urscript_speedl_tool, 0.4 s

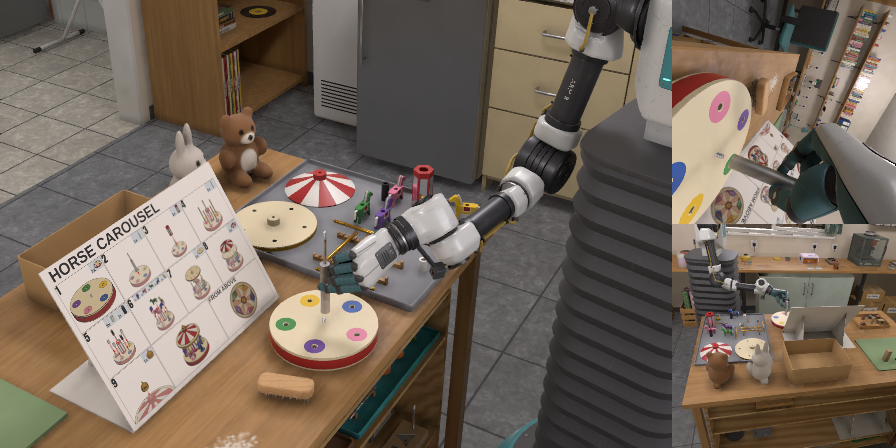R -19 936 1281, -88 43 20, -23 0 -97, 4, tips 16 33 124, 16 60 125, 6 45 63, -10 43 56, -22 42 51. Base. Camera 1860, 0 54 84, 100 0 0

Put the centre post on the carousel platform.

speedl(in_tool([0.010, 0.004, 0.006, -0.01, 0.00, -0.03]), a=5)
rq_move(255)
set_thumb([0.000, 0.000, 0.000])
set_index([0.000, 0.000, 0.000])
set_middle([0.000, 0.000, 0.000])
set_ring([0.000, 0.000, 0.000])
set_little([0.000, 0.000, 0.000])
set_base([0.000, 0.000, 0.000])
